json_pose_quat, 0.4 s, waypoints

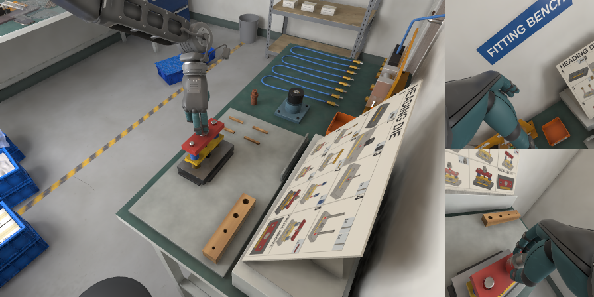R 209 -390 163, 0 0 -100, 52 -85 0, 25, tips 14 27 124, 25 66 125, 7 68 125, -10 42 56. L 457 -57 497, 0 0 -100, -100 0 0, 96, tips 15 12 123, 21 -106 124, 4 -106 125, -13 -107 122. Camera 571 -803 658, -39 55 -74, 83 56 -3
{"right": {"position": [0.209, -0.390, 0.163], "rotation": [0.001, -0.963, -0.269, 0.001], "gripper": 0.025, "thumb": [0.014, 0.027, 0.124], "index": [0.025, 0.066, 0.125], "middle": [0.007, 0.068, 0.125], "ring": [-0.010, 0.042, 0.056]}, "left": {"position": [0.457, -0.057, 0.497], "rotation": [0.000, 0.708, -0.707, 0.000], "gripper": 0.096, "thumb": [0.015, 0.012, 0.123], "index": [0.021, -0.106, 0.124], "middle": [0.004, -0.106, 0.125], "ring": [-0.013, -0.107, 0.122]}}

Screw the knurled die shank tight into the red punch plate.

{"right": {"position": [0.208, -0.390, 0.162], "rotation": [0.000, -0.988, 0.151, 0.001], "gripper": 0.010, "thumb": [0.021, 0.062, 0.109], "index": [0.021, 0.047, 0.119], "middle": [0.006, 0.051, 0.118], "ring": [-0.010, 0.043, 0.056]}, "left": {"position": [0.456, -0.057, 0.497]}}
